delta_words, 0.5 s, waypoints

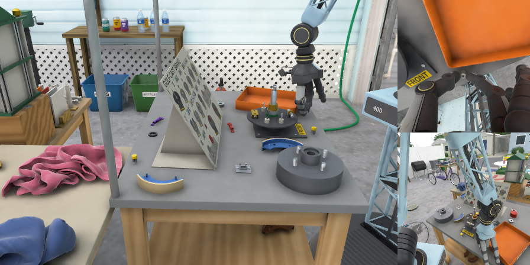R 403 519 1258, 11 99 -9, 60 1 80, 11, tips 0 -20 176, 30 116 164, 0 14 178, -30 113 167. Base. Camera 555, 0 44 90, 100 1 0

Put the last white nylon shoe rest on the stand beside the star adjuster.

R left 27 up 60 near 51 ccw 3 close 11t500506498i500487508m500492497r500498501 B500500500
